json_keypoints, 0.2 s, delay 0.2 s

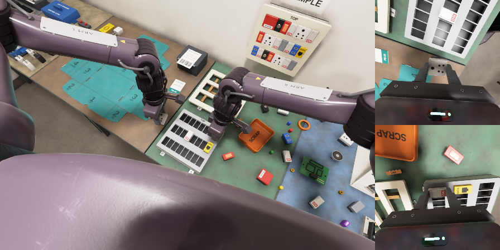R 439 -3 62, 0 0 -100, -97 26 0, 44. L 416 226 110, 0 0 -100, -100 0 0, 44. Base. Camera 116 21 716, 44 14 -89, 30 -95 0
{"right": {"points": [438.5, -3.2, 182.2, 469.3, -11.6, 62.2, 407.8, 5.0, 62.2]}, "left": {"points": [416.1, 226.1, 229.7, 384.1, 225.8, 109.8, 447.7, 225.8, 109.7]}, "base": [0.0, 0.0, 0.000]}

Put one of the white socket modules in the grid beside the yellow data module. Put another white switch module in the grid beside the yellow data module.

{"right": {"points": [437.6, -3.8, 163.4, 463.6, -11.0, 43.4, 411.7, 3.0, 43.4]}, "left": {"points": [416.4, 226.0, 229.5, 389.2, 225.8, 109.6, 442.9, 225.7, 109.5]}, "base": [-0.1, 0.1, 0.000]}
